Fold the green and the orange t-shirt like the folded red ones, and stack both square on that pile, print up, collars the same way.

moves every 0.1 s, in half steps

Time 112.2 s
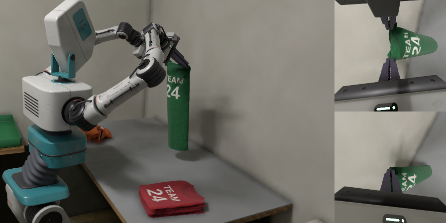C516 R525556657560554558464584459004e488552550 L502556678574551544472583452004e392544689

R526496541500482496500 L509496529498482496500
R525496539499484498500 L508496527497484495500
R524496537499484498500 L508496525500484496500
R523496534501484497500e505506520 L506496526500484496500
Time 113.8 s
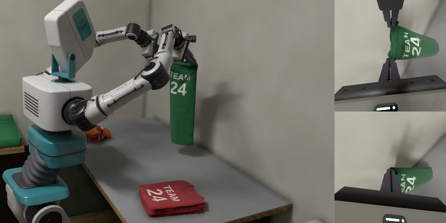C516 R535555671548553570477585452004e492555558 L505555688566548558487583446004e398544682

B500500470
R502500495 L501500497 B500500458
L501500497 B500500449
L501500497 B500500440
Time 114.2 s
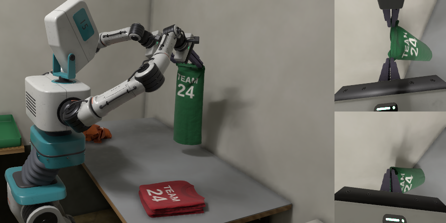C516 R543555651557553563471585455004e486555545 L515555672572548549480583448004e408544679

B500500433
L501500497 B500500428
R501500497 B500500425
B500500423
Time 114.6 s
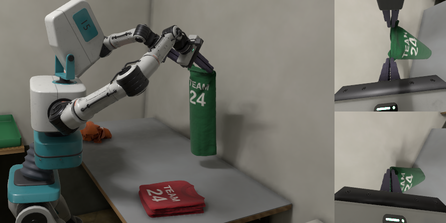C516 R550555615569553550462585462004e472555523 L528555640581548533470583453004e425544671

B500500424
B500500428
R498498501 B500500434
B500500440
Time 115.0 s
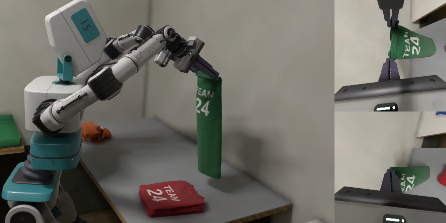C516 R550555577578553534455585472004e453555504 L534555607586548514460583461004e440544659

B500500449
R501500502 L499498503 B500500459
B500500471
R502500504 B500500483
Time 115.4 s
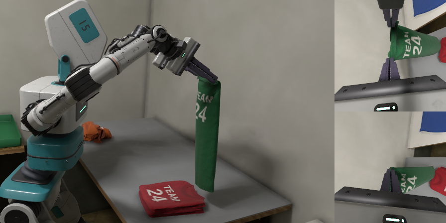C516 R545555555582553523452585478004e441555496 L533555587588548503456583466004e447544651

R502500504 L500500504
hold
hold
R500500500
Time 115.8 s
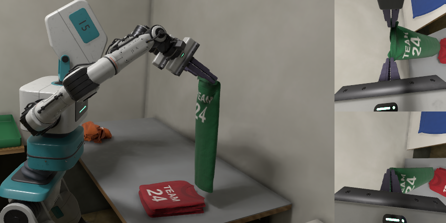C516 R545555554582553522452585478004e440555496 L533555586588548502455583467004e448544651

hold
hold
hold
hold
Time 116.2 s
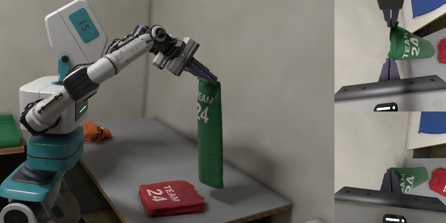C516 R545555554582553522452585478004e440555496 L533555586588548502455583467004e448544651

hold
hold
hold
hold
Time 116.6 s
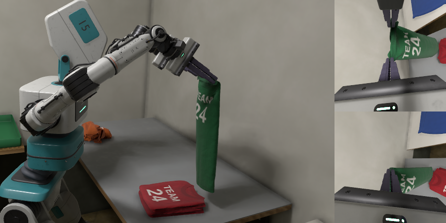C516 R545555554582553522452585478004e440555496 L533555586588548502455583467004e448544651

hold
hold
hold
hold
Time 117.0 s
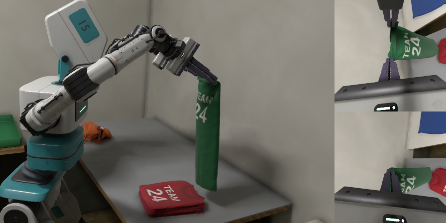C516 R545555554582553522452585478004e440555496 L533555586588548502455583467004e448544651

hold
hold
hold
hold
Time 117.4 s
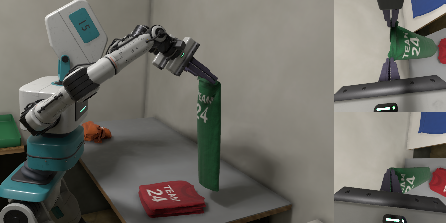C516 R545555554582553522452585478004e440555496 L533555586588548502455583467004e448544651

hold
hold
hold
hold
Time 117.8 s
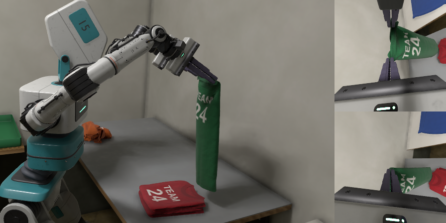C516 R545555554582553522452585478004e440555496 L533555586588548502455583467004e448544651

hold
hold
hold
hold
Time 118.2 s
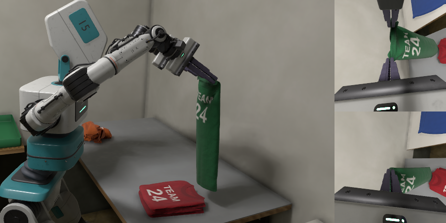C516 R545555554582553522452585478004e440555496 L533555586588548502455583467004e448544651

hold
hold
hold
hold
hold
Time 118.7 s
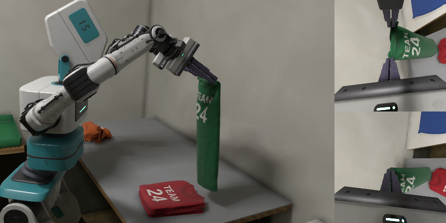C516 R545555554582553522452585478004e440555496 L533555586588548502455583467004e448544651

hold
hold
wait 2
R496502511 L494502510
R492506520500498500500 L490506520500498500500
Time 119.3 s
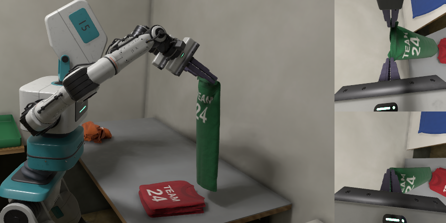C516 R545555554582553522451585478004e440555496 L533555586588548502455583467004e448544652

R490508525499498503500 L487508524499498503500
R492510520499498503500 L487512519499498503500
R493514514499498503500 L493514512499498503500
R496518506499498503500 L497518508
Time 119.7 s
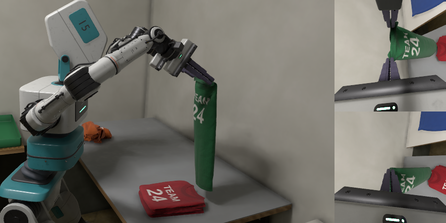C516 R543557559581554523451584477004e441555497 L531557591587549503455582465004e448544657

R499526503499498503500 L497526504500500504500
R498532501499500503500 L497532499500500504500
R497530499498500505500 L496530497498500505500
R495522498499500507500 L495524498498500505500
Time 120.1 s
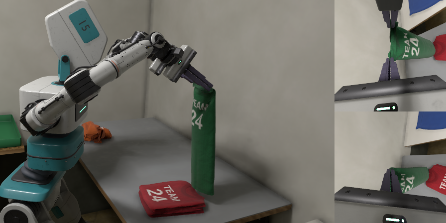C516 R542563559579557523448582476004e441557495 L530563591586552503452581465004e449545658

R489516496499500507500 L488516497500500509500
R481514493497500508500 L481512493501500511500
R474510488498500510500 L474510488501500511500
R469506486498500510500e484494490 L469510486501500511500
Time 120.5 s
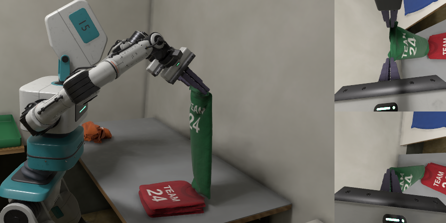C516 R539567558575562522443578475004e440557494 L526567589582558503447577465004e450546657

R465506483498498510500e482494486 L466508485501500511500e489490487
R463508482498498510500 L462506485501500511500
R464510484499500512500 L464508484501500511500
R466510485499500512500 L466510485501500511500
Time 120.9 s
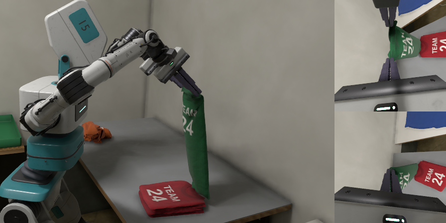C516 R531568554570567522438574473004e437557491 L518568586577564503441573465004e448544654

R469510486498500510500 L469510486498500510500
R472512487495500509500 L472512487496500511500
R472514489495500509500 L472514489498502510500
R474516488496500511500 L475516490498502510500
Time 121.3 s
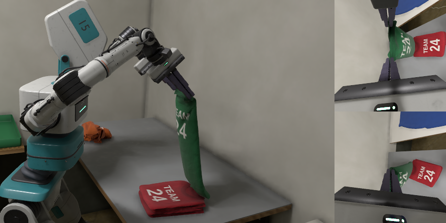C516 R525571551566573521433569471004e435557489 L512571583572569501436568464004e448544653

R474516488498500510500 L474516488497500508500
R477514489497500508500 L474516488495500509500
R477516489495500509500 L477516489497502508500
R478516491495500509500e489496496 L479516492498502510500
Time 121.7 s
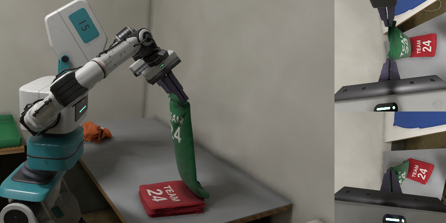C516 R519574549561577519429563470004e434558487 L507574580568573499432563463004e448545652

R480516490497502508500 L480516490498502510500
R480514490497502508500 L480514490497500508500
R482516491497500508500 L480516492496500506500e498496501
R483514493498500505500 L484516494498502505500e499498503
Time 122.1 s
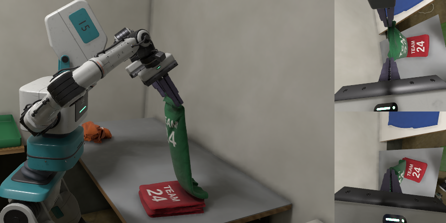C516 R515578547556581517425559469004e432557486 L502578578564577497428558462004e449545652

R489510496499500503500 L490508498
R497502499 L497502499499500503500
hold
hold
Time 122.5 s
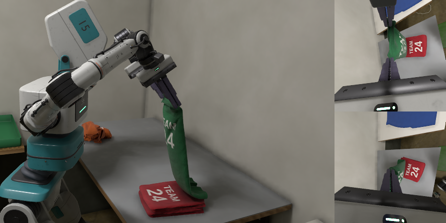C516 R514579546555582517424558469004e431558485 L501579578562578497427557462004e449545652

hold
hold
hold
hold
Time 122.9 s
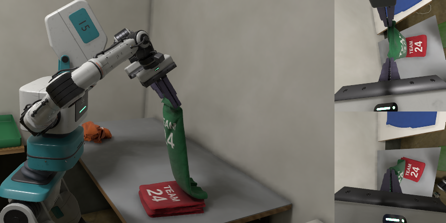C516 R514579546555582517424558469004e431558485 L501579578562578497427557462004e449545652

hold
hold
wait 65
R491508495497500504500 L491508495500500504500
R485518492497500508500 L482518491499500507500
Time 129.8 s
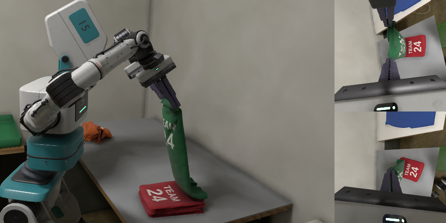C516 R512580546554583516424556468004e431558485 L500580577561579496426555462004e449545652

R481522489498500510500 L480522490500500509500
R479526488498500510500 L480524490498502510500
R477526489498500510500 L479526488498502510500
R478528491496500511500 L477528489499500512500
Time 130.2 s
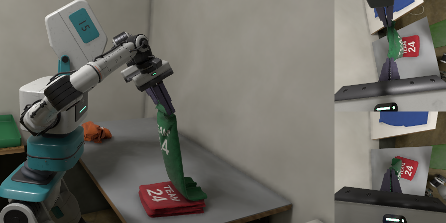C516 R508586543548587514420550467004e431560483 L496586575555583495422550462004e450547651

R477530489496500511500 L477530489499500512500
R479530488496500511500 L477530489497500512500
R477530489497500512500 L476532487497502512500
R478532491499498512500e494504492 L477534489499502512500
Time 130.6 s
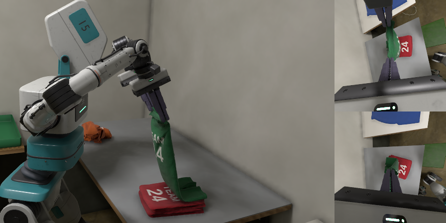C516 R503592541540591513416542466004e430562482 L490592572547588494417542462004e452550650

R477534489498498510500 L477534489499500512500
R477534489498500510500 L477534489499500512500
R478536491497500512500 L478536491498502510500
R478536491497500512500 L479536492498502510500e507510501
